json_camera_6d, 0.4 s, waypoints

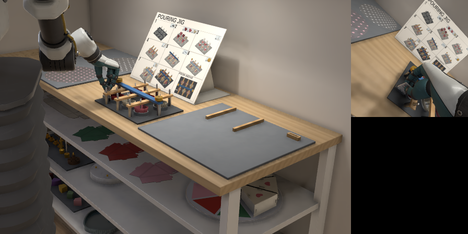R -254 -115 1812, 2 91 41, 70 -31 65, 0, tips 15 39 124, 23 54 125, 6 53 126, -10 43 56, -22 42 51. Base. Camera 1447, 1 -92 -38
{"arm": {"position": [-0.254, -0.115, 1.812], "rotation": [-0.715, -0.271, 0.645, 0.699, -0.306, 0.646], "gripper": 0.000, "thumb": [0.015, 0.039, 0.124], "index": [0.023, 0.054, 0.125], "middle": [0.006, 0.053, 0.126], "ring": [-0.010, 0.043, 0.056], "little": [-0.022, 0.042, 0.051]}, "base": [0.000, 0.000, 0.000]}

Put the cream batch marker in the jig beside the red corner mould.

{"arm": {"position": [-0.253, -0.113, 1.813], "rotation": [-0.694, -0.262, 0.671, 0.718, -0.312, 0.622], "gripper": 0.000, "thumb": [0.016, 0.053, 0.119], "index": [0.022, 0.048, 0.123], "middle": [0.005, 0.044, 0.121], "ring": [-0.010, 0.043, 0.056], "little": [-0.022, 0.042, 0.051]}, "base": [0.000, 0.000, 0.000]}
